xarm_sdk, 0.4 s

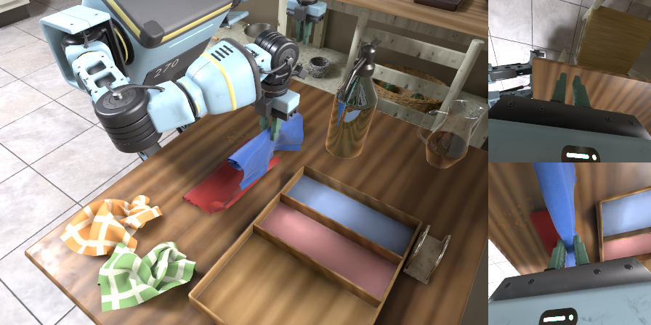R 515 -99 885, -1 -1 -100, 100 0 -1, 17. L 341 336 899, 0 1 -100, 100 0 0, 14. Base. Camera 872 -656 1446, -43 56 -71, 79 61 0
right.set_servo_cartesian([514.9, -98.7, 885.3, -179.6, 0.6, 89.8])
right.set_gripper_position(131)
left.set_servo_cartesian([341.3, 336.2, 898.9, -179.8, -0.3, 90.1])
left.set_gripper_position(108)
base.move(0.0, 0.0, 0.0)

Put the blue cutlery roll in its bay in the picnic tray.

right.set_servo_cartesian([515.1, -98.4, 885.0, -179.6, 0.6, 89.8])
right.set_gripper_position(110)
left.set_servo_cartesian([341.6, 336.4, 898.7, -179.8, -0.3, 90.1])
base.move(9.4, -9.2, 0.0)
